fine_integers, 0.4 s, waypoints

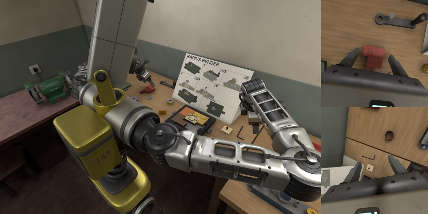R 463 -332 185, 39 -11 -91, -81 -51 -29, 78. L 545 406 58, 42 -3 -91, -7 -100 0, 85. Base. Camera -163 -442 702, 54 57 -62, 69 -72 -6
46283,-33238,18459,-25619,15009,-6120,7795,54488,40605,5771,30505,-1018,6775,8501,0,0,0

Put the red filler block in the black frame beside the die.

46313,-33191,18437,-25600,15018,-6146,7795,54478,40602,3040,30505,-1043,6789,8501,14,-5,1
